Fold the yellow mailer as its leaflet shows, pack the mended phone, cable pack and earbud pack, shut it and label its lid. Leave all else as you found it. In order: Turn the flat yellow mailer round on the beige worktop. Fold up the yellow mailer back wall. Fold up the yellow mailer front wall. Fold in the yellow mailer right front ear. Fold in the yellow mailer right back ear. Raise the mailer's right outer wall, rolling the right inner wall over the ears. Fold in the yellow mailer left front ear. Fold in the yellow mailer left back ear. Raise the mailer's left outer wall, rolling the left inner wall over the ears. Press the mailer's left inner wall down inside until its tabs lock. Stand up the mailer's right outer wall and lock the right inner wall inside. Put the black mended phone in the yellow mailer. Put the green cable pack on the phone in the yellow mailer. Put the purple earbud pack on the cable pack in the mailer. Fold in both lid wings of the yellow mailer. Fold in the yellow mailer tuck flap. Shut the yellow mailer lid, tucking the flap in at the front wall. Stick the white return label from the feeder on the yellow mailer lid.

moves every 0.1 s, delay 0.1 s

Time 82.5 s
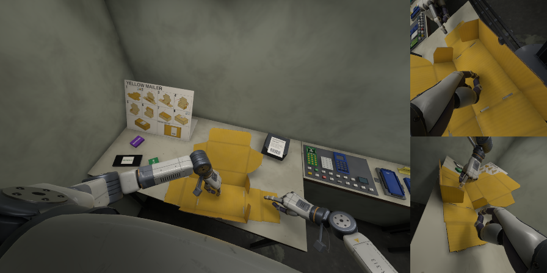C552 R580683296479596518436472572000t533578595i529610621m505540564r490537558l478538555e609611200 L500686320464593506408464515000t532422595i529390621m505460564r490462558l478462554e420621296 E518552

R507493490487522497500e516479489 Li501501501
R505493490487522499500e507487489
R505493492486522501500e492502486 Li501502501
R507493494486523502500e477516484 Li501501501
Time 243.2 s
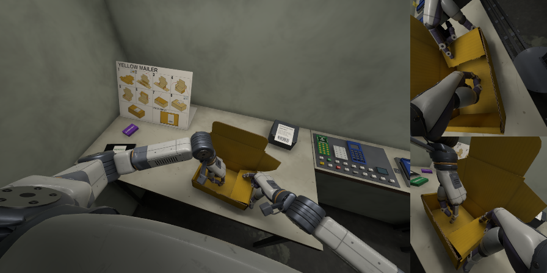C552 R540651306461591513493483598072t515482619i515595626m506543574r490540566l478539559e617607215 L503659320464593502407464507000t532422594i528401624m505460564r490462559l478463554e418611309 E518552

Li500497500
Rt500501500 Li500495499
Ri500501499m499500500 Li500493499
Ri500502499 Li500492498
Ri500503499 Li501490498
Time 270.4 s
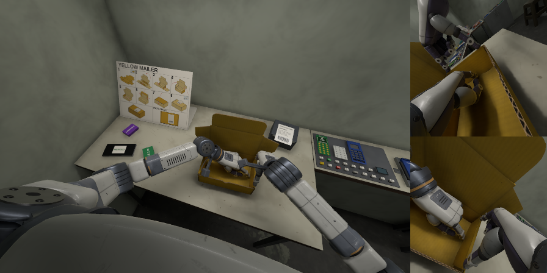C552 R551646324495600503527499596072t515487623i515603625m506544574r490540566l478539559e600619238 L533668331522597497404522515000t532422594i528390621m505460564r490462559l478463554e427619303 E518552

R500519500t501502501i501506498
R501521499
R500521499t501504501
Rt501505502i502503499 Li500509503
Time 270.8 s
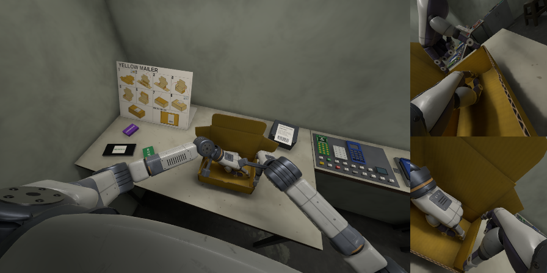C552 R551646324494600502527500596076t515484622i514607623m506544574r490540566l478539559e601619239 L533668331522597497404522515000t532422594i528390621m505460564r490462559l478463554e428619303 E518552

R500520498t501506502
Rt502507503i503501500 Li500510503
Li500509503
Rt502508503i504500501
hold
R500517499t503509503i504499501
R499513499 Li501509503
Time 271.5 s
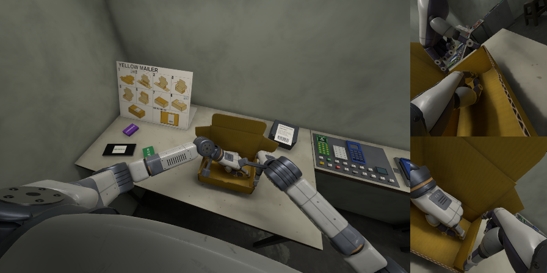C552 R551646324494600502527500596076t514485622i514607623m506544574r490540566l478539559e601619239 L533668331522597497404522515000t532422594i528390621m505460564r490462559l478463554e428619303 E518552

R499508499t503510503i504499501
R498503500t502510503i503498501
R498501501
R498503501i502496502
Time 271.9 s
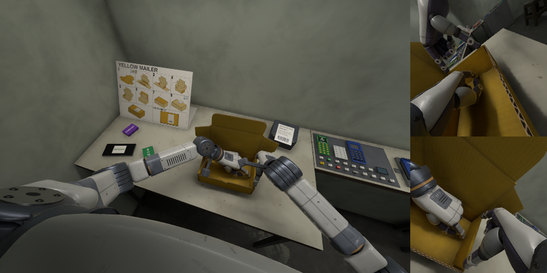C552 R551646323494600501527501596074t515488623i516609623m506544574r490540566l478539559e600619239 L533668330522597497404522515000t532422594i529391621m505460564r490462559l478463554e427619302 E518552

R498505501 Li499508503
R498508501t502507502i502496502
R498511501
R499514500i501496501
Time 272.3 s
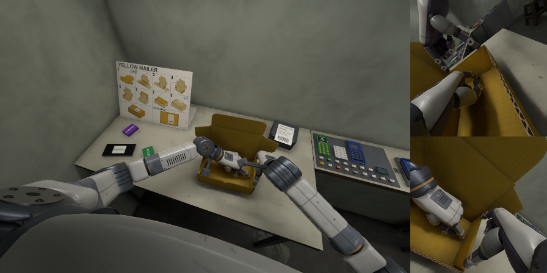C552 R551646323495600501527500596073t515488623i516607623m506544574r490540566l478539559e600619239 L533668331522597497404522515000t532422594i529391622m505460564r490462559l478463554e427619303 E518552

R499517500i501496502 Li499507502
R499519499
R499521499i502496502
Rt503510503
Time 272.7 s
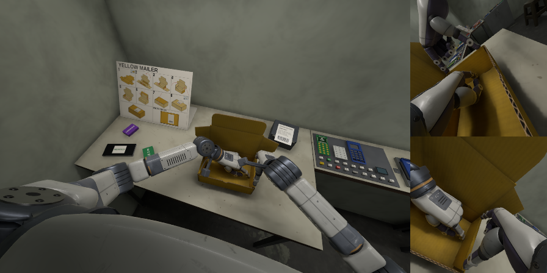C552 R551646324494600501527500596074t515486622i515607623m506544574r490540566l478539559e600619239 L533668331522597497404522515000t532422594i528390622m505460564r490462559l478463554e427619303 E518552

Ri502495502
Rt503511503
hold
Rt503512504i503496502
Rt503513504 Li501507502
hold
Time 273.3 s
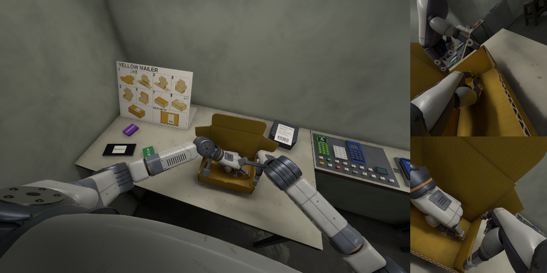C552 R551646324494600502527500596074t515486622i515606624m506544574r490540566l478539559e600619239 L533668331522597497404522515000t532422594i528390622m505460564r490462559l478463554e427619303 E518552

Rt503513504 L499504500500500502500
Rt504514504 L500502499500499502500
L500501498500498502500
Rt504515504 L499501498
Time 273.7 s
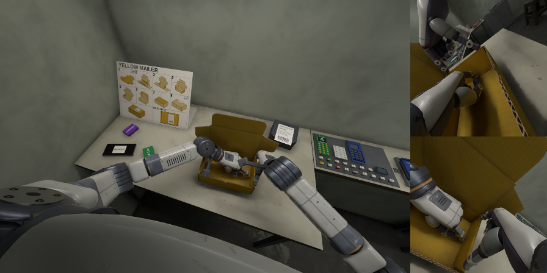C552 R551646324494600502527500596074t514486622i515606624m506544574r490540566l478539559e600619239 L533668330522598497403522514000t532422594i528393622m505460564r490462559l478463554e427619303 E518552

L498501500i501503501
Rt504516505 L497501502499500501500
Ri504495502 L497501503i501501500
Rt504517505 Li501500500
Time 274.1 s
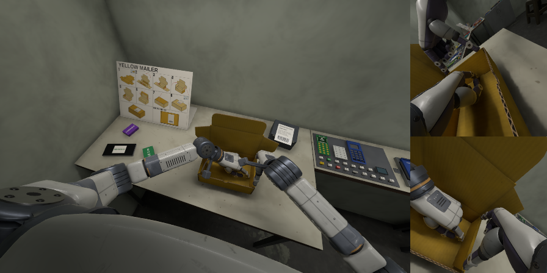C552 R551646324494600502527500596074t515486622i515606624m506544574r490540566l478539559e600619239 L532667329521598497403521513000t532422594i529394623m505460564r490462559l478463554e426619302 E518552

L500502502i500499500
Li499499500
Rt504517505 L501502502500500500500i499498499
Li499498499
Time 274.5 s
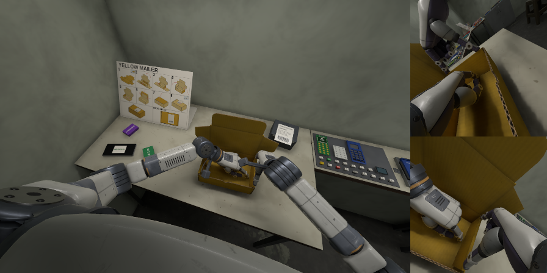C552 R551646324494600502527499596074t515486622i515606624m506544574r490540566l478539559e600619239 L532667329521598497403521513000t532422594i529394623m505460564r490462559l478463554e426619302 E518552

Rt504518505 Li500497499
Rt505518505
hold
Rt505519505 L501502505
L501503506
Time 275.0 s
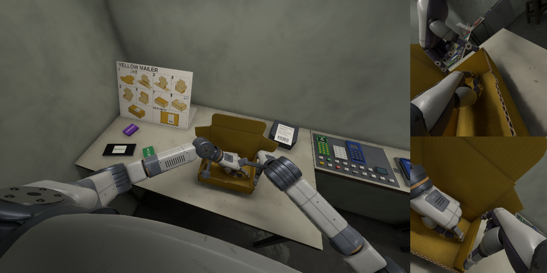C552 R551646324494600502527499596073t515487622i516606624m506544574r490540566l478539559e600619239 L532667330521598498403521513000t532422594i529390621m505460564r490462559l478463554e426619302 E518552

Ri503495502
Rt505519504
hold
hold
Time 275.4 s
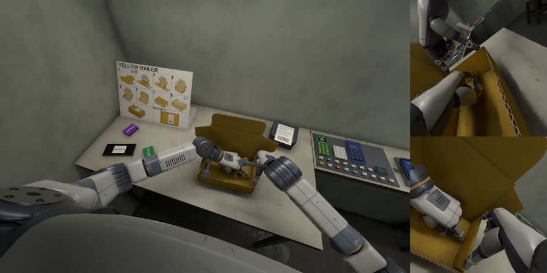C552 R551646324494600502527500596074t515486622i516606624m506544574r490540566l478539559e600619239 L532668330521598497403521513000t532422594i529390621m505460564r490462559l478463554e426619303 E518552

R498521499
L501505503
R498520499i502495502 L502508503
R498516499t504520505 L502508502
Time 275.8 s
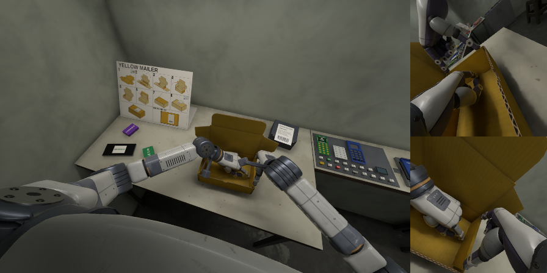C552 R551646324494600501527500596074t515487622i516606624m506544574r490540566l478539559e601619239 L532668330521598497403521513000t532422594i529390621m505460564r490462559l478463554e427619303 E518552

R498513499 Li499500500
R498509500
R497505501t505518504i502493502
R497504502i502492503 Li498501501
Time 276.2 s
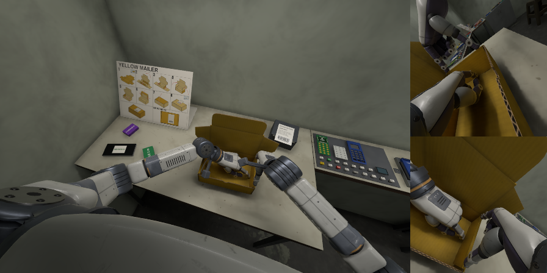C552 R551646323495600500527501596070t514490624i515607623m506544574r490540566l478539559e600619239 L532668330522597497403522513000t532422594i530390621m505460564r490462559l478463554e427619302 E518552

R496504502t505515503
Rt506513503
Rt506511503
R499509502t507509502 Li498501500
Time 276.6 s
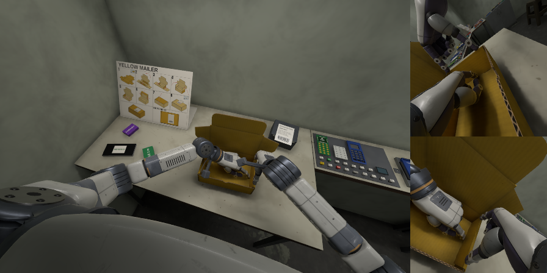C552 R550645323495600501526501596064t513494625i517603625m506544574r490540566l478539559e600619239 L532668330522597497403523513000t532422594i530390621m505460564r490462559l478463554e427619302 E518552

R500511502t508507502
R501514501t509507502i500499500 Li497501500
R501517501t509506502
R501520500t509505501i499501499 Li498501501
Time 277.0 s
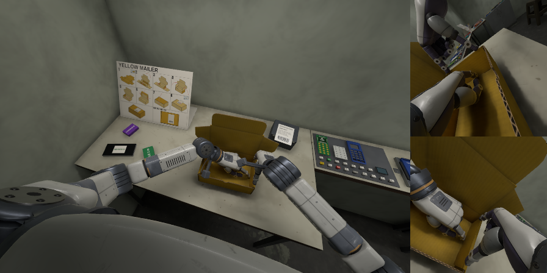C552 R550646324495600502526500597066t513491624i518600626m506544574r490540566l478539559e600619239 L533668330522597497403522513000t532422594i529390621m505460564r490462559l478463554e427619302 E518552

R501522499t509505501i498503498 Li498502501
R501523499t510506502i498505498 Li498502501
Rt510506502i498506497
Rt511505502i498507497 Li499502501
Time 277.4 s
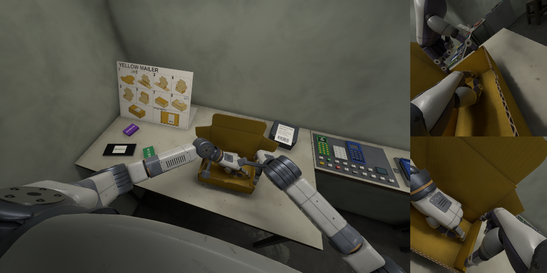C551 R550646325494600502525500597067t513490623i516600626m506544574r490540566l478539559e600619240 L533668330522597497403522513000t532422594i528390621m505460564r490462559l478463554e427619302 E518552

Ri498509496
Ri498510496
Rt511505502i498510496
R502522498t512505501i498510495
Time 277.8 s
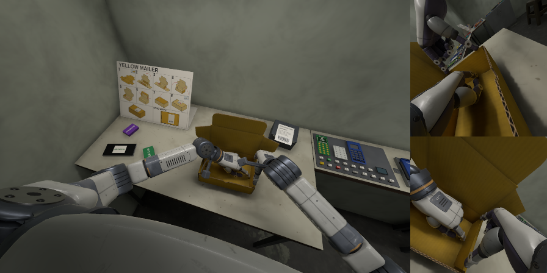C552 R550646325494600501525500597070t513489623i516605624m506544574r490540566l478539559e601619240 L533668330522597497403523513000t532422594i528390621m505460564r490462559l478463554e427619302 E518552

R502520498t512504501
R501516498 Li499503501
R501511498t512505502
R500508498t514504502i497505497
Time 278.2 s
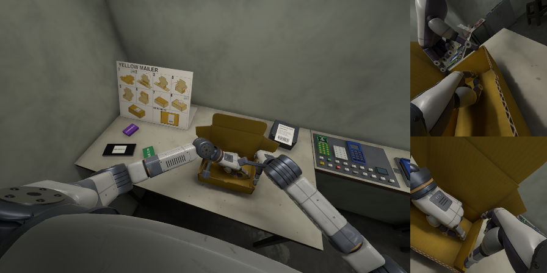C552 R550646324494600500525502597072t515489623i516608623m506544574r490540566l478539559e600619239 L533668330523597497403523513000t532422594i529389621m505460564r490462559l478463554e427619302 E518552

R500505499t514503501e501500497 Li498503502
R499501499t512502500i497504497
R499497500t510501500i497504497
R500492501t499499500i498503498
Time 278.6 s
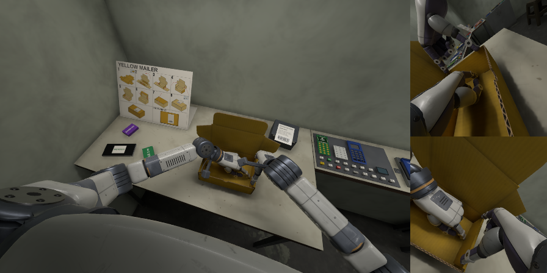C552 R550645323495600500526501597070t527492624i513609622m506544574r490540566l478539559e601618239 L533668330523597497404523513000t532422594i529388621m505460564r490462559l478463554e427619301 E518552

R501490501t491497499i501500500 Li498503501
Rt489497499i502498501
Ri502498501
Li498504502
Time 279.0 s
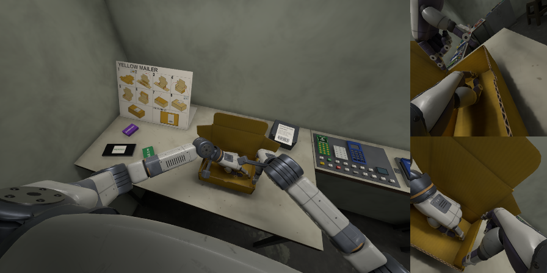C552 R550642323495600501527500596071t516489623i515604624m506544574r490540566l478539559e601618240 L533668330522597497403523513000t532422594i529388621m505460564r490462559l478463554e427619301 E518552

Li498505502
hold
Li497506502
Li498505501
hold
Li498506502
hold
hold
Li497507503
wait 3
Li498507502
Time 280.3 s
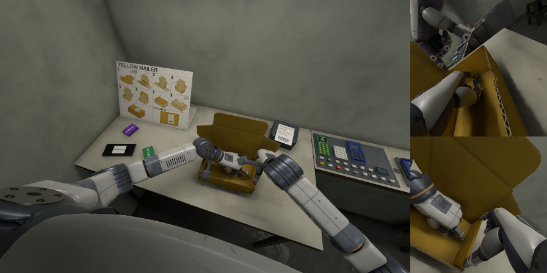C552 R550643323495600501527500596071t515488623i515604624m506544574r490540566l478539559e600618240 L533668330523597497403523513000t532422594i529390621m505460564r490462559l478463554e427619301 E518552

hold
hold
hold
hold
Li498507503
hold
hold
hold
Li498508502
hold
hold
hold
hold
hold
Li497508503
hold
hold
hold
hold
Li498508503
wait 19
Li498507502
hold
hold
hold
hold
hold
hold
hold
hold
Li498508503
hold
hold
hold
hold
hold
hold
hold
hold
hold
hold
hold
hold
hold
hold
hold
hold
hold
Li497508502
hold
hold
hold
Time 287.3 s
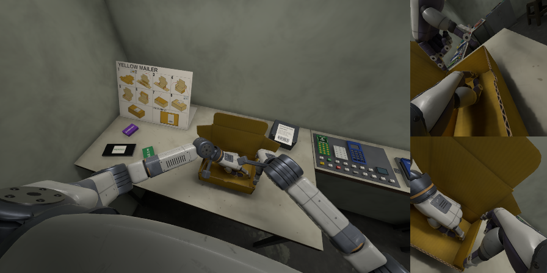C552 R550643323495600501527500596071t515488623i515604624m506544574r490540566l478539559e600618240 L533668330523597497404523513000t532422594i529390621m505460564r490462559l478463554e427619301 E518552

R500500501 Li498508503
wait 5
R502498501501501503500 L495497503500501503500
R504495500501502506500 L492488506500502502500
R506493494501502507500 L488478507500503500500
R507491487500502506500 L485472506500505498500i500503501
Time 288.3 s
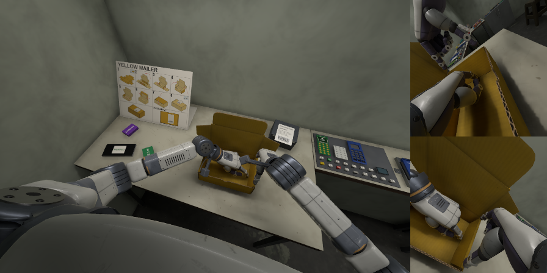C552 R551641323490599502528501596071t515488623i515604624m506544574r490540566l478539559e602618237 L530665331522598496404522515000t532422594i527398624m505460564r490462559l478463554e424617303 E518552

R510488477498501505500 L481468505499507496500i500502501
R512486470496500504500 L477466504498507494500i500501500
R514485470496499502500 L471467504498504494500i502492497
R515486473497499501500 L464469504499500495500i502491497
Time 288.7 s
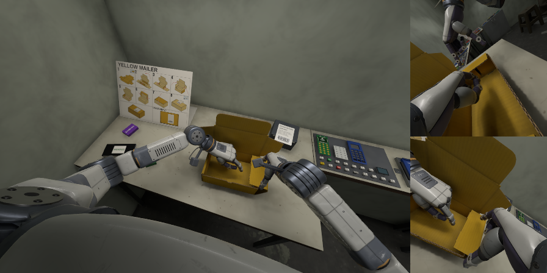C552 R554636313483599500529505596071t515488623i515604624m506544574r490540566l478539559e608615229 L522652333528596493407528523000t532422594i527400624m505460564r490462559l478463554e415612304 E518552

R517487479498499500500 L457473503499495497500i502492497
R518488484498500499500 L450476502499490500500
R519488489499500497500 L444480501500485502500
R521488492500500496500 L441482501500482504500i500499500
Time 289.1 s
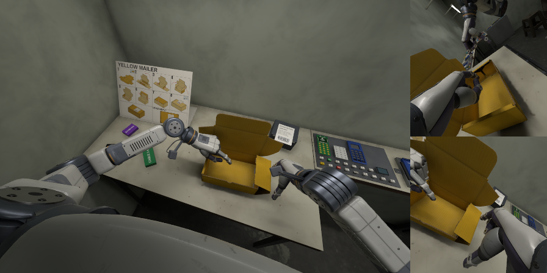C552 R561631305484599497529508596071t515488623i515604624m506544574r490540566l478539559e615609222 L504641334531595495406531514000t532422594i529391621m505460564r490462559l478463554e395603298 E518552

R521489493502497496500 L444484502499481505500e447454477
R520490493503494496500 L451485503499481506500
R520491493505489496500 L458487505498481507500
R520492493507484497500 L465488507498482508500
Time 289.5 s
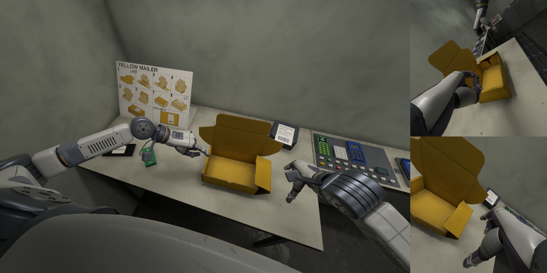C552 R570626302490599499523503597071t515488623i515604624m506544574r490540566l478539559e622600215 L482634335524597502404524487000t532422594i529390621m505460564r490462559l478463554e377584290 E518552

R519492493509478498500 L472490509497482509500
R518493493511475498500e527434462 L477492510496482510500
R517493493512473499500 L479493512495481511500
R517493493512473499500 L480493512495482511500
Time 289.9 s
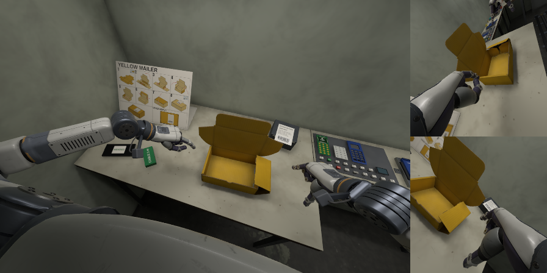C552 R578623299492599510492489599071t515488623i515604624m506544574r490540566l478539559e632575200 L470630339511599502408511462000t532422594i529390621m505460564r490462559l478463554e372574289 E518552

R515493495510477499500 L482494511496484509500
R513495496508480499500 L485495509497487507500
R511496496507483500500 L487496508497488507500
R509497498506489500500 L492497504498492505500
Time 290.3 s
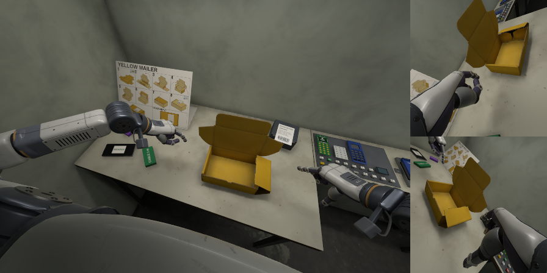C552 R583620297489597520461478589071t515488623i515604624m506544574r490540566l478539559e635552197 L462628343499600498418498443000t532422594i529390621m505460564r490462559l478463554e372572290 E518552

L497499501
hold
hold
hold
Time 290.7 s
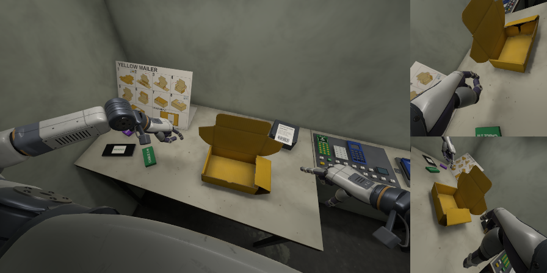C552 R585620297487597523455474585071t515488623i515604624m506544574r490540566l478539559e635550197 L461627344496600497421495439000t532422594i529390621m505460564r490462559l478463554e372572290 E518552

hold
L500499499
L500499498
hold
L500500499
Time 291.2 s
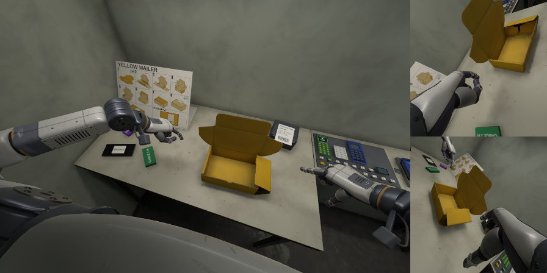C552 R585620297487597523455474585071t515488623i515604624m506544574r490540566l478539559e635550197 L461627343496600497421495439000t532422594i529390621m505460564r490462559l478463554e372572290 E518552

hold
hold
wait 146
R502504508496508506500 L511500495499503502500
R504508516492517512500 L522499489498506503500
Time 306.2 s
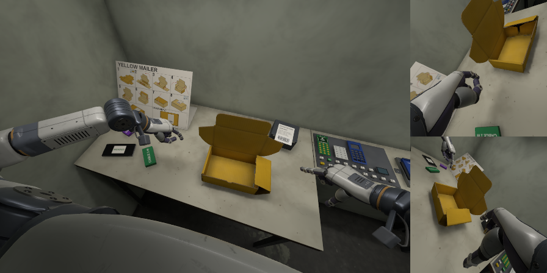C552 R585620298486597521459475587071t515488623i515604624m506544574r490540566l478539559e635552197 L462627343495600496420494440000t532422594i529390621m505460564r490462559l478463554e373574291 E518552

R506511520490521515500 L529499487497507504500
R507511519490521515500 L528499488497507505500
R506511519490521515500 L528499488498507504500
R505510519490521515500 L527498487498508504500
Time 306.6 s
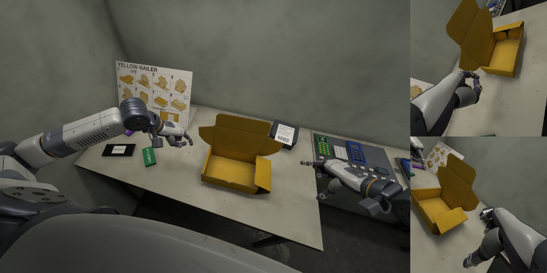C552 R587625305470594514492483598071t515488623i515604624m506544574r490540566l478539559e633569199 L473626337488599493415487449000t532422594i529390621m505460564r490462559l478463554e382586298 E518552

R505511518490520515500 L528498486497508504500
R505512517491519515500 L529499487497508504500
R502517515493516514500 L534503490497510506500
R499521512495512513500 L539506492497514507500
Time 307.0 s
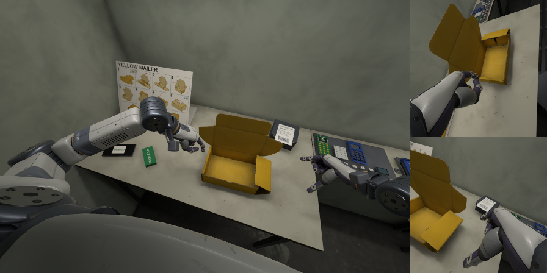C552 R588630312454588513520497598071t515488623i515604624m506544574r490540566l478539559e630583203 L485626332481598492411479460000t532422594i529390621m505460564r490462559l478463554e396596307 E518552

R494527508498507512500 L546511495497518508500
R491530504501503510500 L548516497497520509500
R490529502503500509500 L542523498498517508500
R491525502503500508500 L532530498499513506500
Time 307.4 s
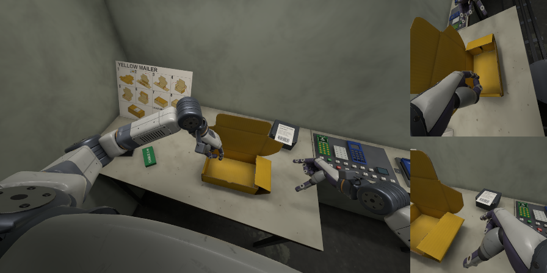C552 R584641315441579515526501596071t515488623i515604624m506544574r490540566l478539559e625592204 L503633330467594494407467485000t532422594i529390621m505460564r490462559l478463554e419602317 E518552

R492520502502500507500 L521537498500508504500
R493516501502500505500 L513541498500504503500
R495513501502500504500 L508539498500502502500
R496510501501500504500 L506533499500501501500
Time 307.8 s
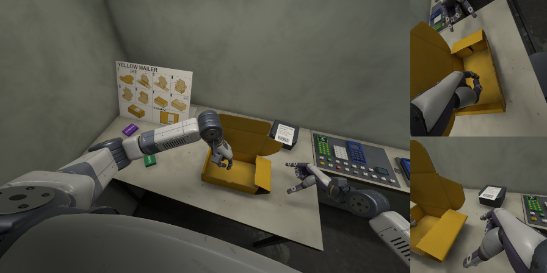C552 R581648316435574518526500596071t515488623i515604624m506544574r490540566l478539559e623596204 L510648329461592497408461492000t532422594i529390621m505460564r490462559l478463554e427607316 E518552

R497506501 L504526499
R499503500 L503521499500500500500
R499501500 L501517500
L500515500
